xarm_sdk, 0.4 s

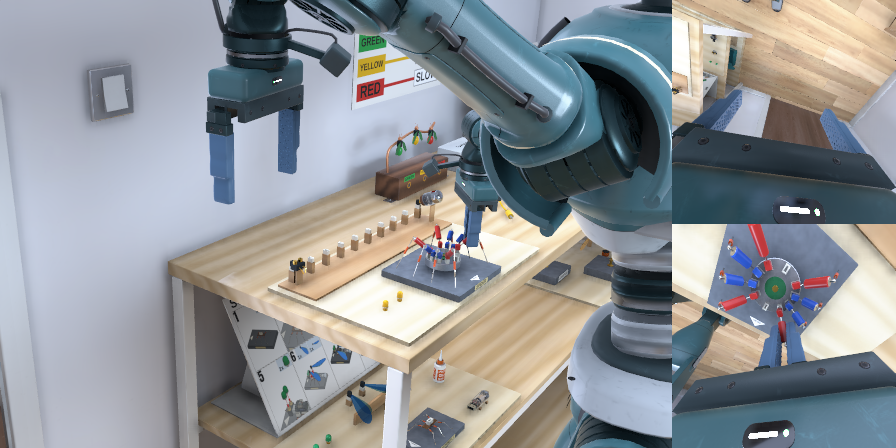R 331 -374 83, -1 0 -100, 61 -79 0, 9. L 370 265 372, 0 0 -100, 0 100 0, 110. Base. Camera -93 944 647, 44 -82 -37, -87 -49 3
right.set_servo_cartesian([330.7, -373.8, 83.2, -179.9, 0.3, 37.4])
right.set_gripper_position(67)
left.set_servo_cartesian([370.5, 264.8, 372.1, 180.0, 0.0, -179.9])
left.set_gripper_position(850)
base.move(0.0, 0.0, 0.0)

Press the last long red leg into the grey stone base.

right.set_servo_cartesian([330.6, -373.8, 78.0, -179.9, 0.3, 37.4])
right.set_gripper_position(0)
base.move(-0.1, -0.1, 0.0)
